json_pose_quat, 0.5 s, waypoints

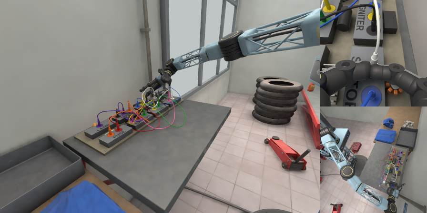R 848 -339 54, 17 80 -57, 98 -21 0, 0, tips 0 -13 159, 30 107 171, 0 4 156, -30 98 175. Base. Camera 416 526 378, 39 -84 -39, -91 -40 -5
{"arm": {"position": [0.848, -0.339, 0.054], "rotation": [0.291, -0.690, -0.558, -0.358], "gripper": 0.000, "thumb": [0.000, -0.013, 0.159], "index": [0.030, 0.107, 0.171], "middle": [0.000, 0.004, 0.156], "ring": [-0.030, 0.098, 0.175]}, "base": [0.000, 0.000, 0.000]}

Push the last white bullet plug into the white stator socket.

{"arm": {"position": [0.848, -0.338, 0.054], "gripper": 0.019, "thumb": [0.000, -0.022, 0.159], "index": [0.030, 0.124, 0.158], "middle": [0.000, 0.020, 0.160], "ring": [-0.030, 0.124, 0.157]}}
